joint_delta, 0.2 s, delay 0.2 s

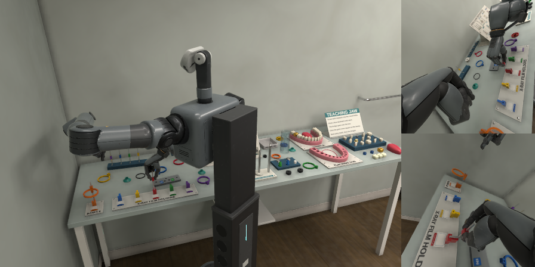R joints 14 22 -67 124 3 -75 44, 352 99 946, -8 10 -99, 81 59 0, 0, tips 17 35 123, 24 55 124, 6 45 64, -14 42 56. L joints 27 102 -29 120 127 -55 -49, 468 300 1107, -1 1 -100, -35 94 1, 0, tips 24 -43 81, 23 -47 124, 6 -44 75, -13 -40 67. Torso joints 768. Base. Camera -753 868 1754, 64 -66 -40, -73 -68 -4

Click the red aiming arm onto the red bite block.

R493498489484486516505500t506522491i498478489m500500500r500500500 L500500500499501500498500t500499499i500499500m500500500r500500500 B500500500
